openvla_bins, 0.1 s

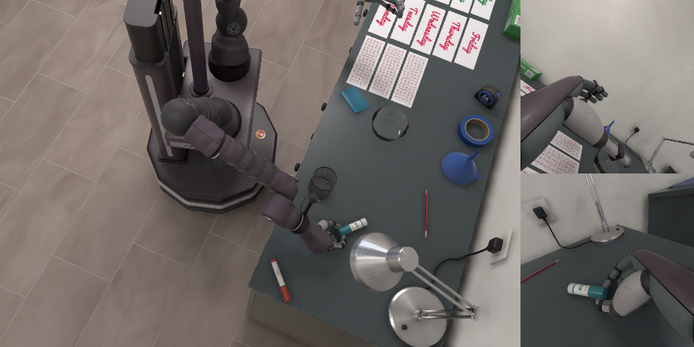R 244 179 1461, 66 -3 75, 40 85 -33, 6, tips 15 25 139, 15 59 140, 7 35 69, -9 34 61, -22 34 54. L 366 -488 1489, 15 92 -35, -96 22 17, 114, tips 15 24 137, 21 -109 141, 4 -109 141, -13 -110 136, -28 -111 118. Camera 2271, 6 -38 -92

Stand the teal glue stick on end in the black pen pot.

128 127 126 128 128 128 0 128 128 128 128 128 128 128 128 128 128 128 127 128 128 128 128 128 128 128 128 128 255 128 128 128 128 128 128 128 128 128 128 128 128 128 128 128
